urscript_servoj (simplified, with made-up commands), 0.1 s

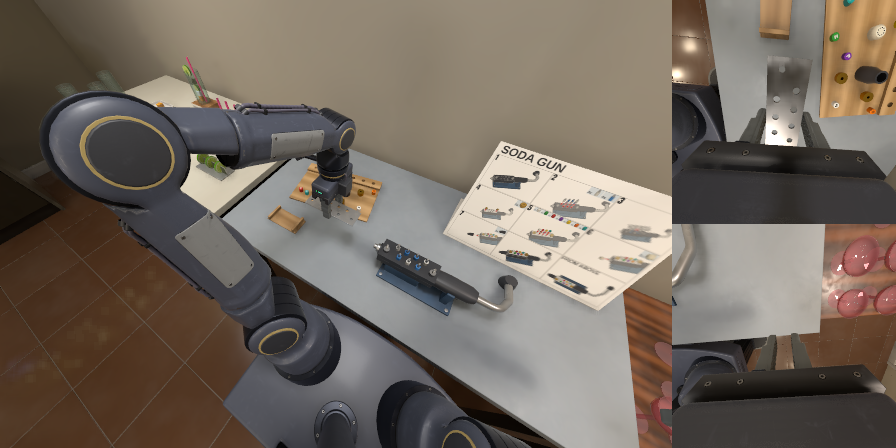R joints -11 -15 -33 108 -28 79 -17, 266 -420 182, 0 0 -100, -1 -100 0, 20. L joints -32 3 -29 111 -21 69 101, 360 258 151, 0 1 -100, 100 1 0, 50. Torso joints 496. Base. Head 33 54. Camera 32 39 620, 49 31 -81, 54 -84 0
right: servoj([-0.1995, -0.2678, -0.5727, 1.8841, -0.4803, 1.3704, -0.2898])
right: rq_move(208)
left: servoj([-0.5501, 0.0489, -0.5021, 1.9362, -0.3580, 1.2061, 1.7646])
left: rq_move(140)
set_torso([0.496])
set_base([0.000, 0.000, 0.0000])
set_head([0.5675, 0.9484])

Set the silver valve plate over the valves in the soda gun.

right: servoj([-0.1994, -0.2675, -0.5736, 1.8839, -0.4797, 1.3702, -0.2907])
left: servoj([-0.6125, 0.1203, -0.4361, 1.9249, -0.3194, 1.1913, 1.8885])
left: rq_move(163)
set_base([0.000, 0.000, -0.0003])
